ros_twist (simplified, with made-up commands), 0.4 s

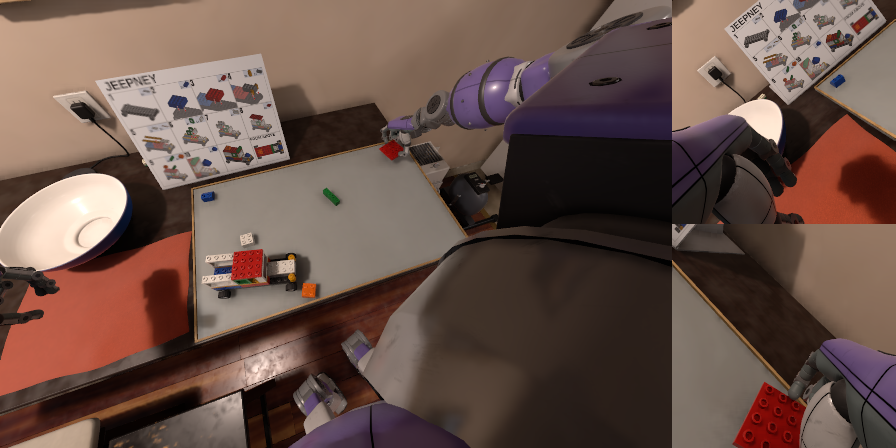R 436 -572 48, 0 0 -100, 100 -9 0, 35, tips 15 12 113, 15 81 113, 6 45 63, -10 43 56. L 515 303 176, 0 0 -100, -86 50 0, 24, tips 15 -27 124, 24 -67 126, 7 -66 125, -10 -40 66. Base. Head -41 61. Camera 120 -43 584, 37 -32 -87, -66 -75 0

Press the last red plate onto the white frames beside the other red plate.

right_twist: {linear: {x: -0.004, y: 0.093, z: 0.018}, angular: {x: 0.00, y: 0.00, z: 0.38}}
right_gripper: {position: 0.020}
right_thumb: {thumb_x: 0.000, thumb_y: 0.000, thumb_z: 0.000}
right_index: {index_x: 0.000, index_y: 0.000, index_z: 0.000}
right_middle: {middle_x: 0.000, middle_y: 0.000, middle_z: 0.000}
right_ring: {ring_x: 0.000, ring_y: 0.000, ring_z: 0.000}
left_twist: {linear: {x: 0.000, y: 0.000, z: 0.000}, angular: {x: 0.00, y: 0.00, z: 0.00}}
left_gripper: {position: 0.024}
left_thumb: {thumb_x: 0.000, thumb_y: 0.000, thumb_z: 0.000}
left_index: {index_x: 0.000, index_y: 0.000, index_z: 0.000}
left_middle: {middle_x: 0.000, middle_y: 0.000, middle_z: 0.000}
left_ring: {ring_x: 0.000, ring_y: 0.000, ring_z: 0.000}
cmd_vel: {linear: {x: 0.000, y: 0.000}, angular: {z: 0.000}}
head: {pan: 0.00, tilt: 0.00}
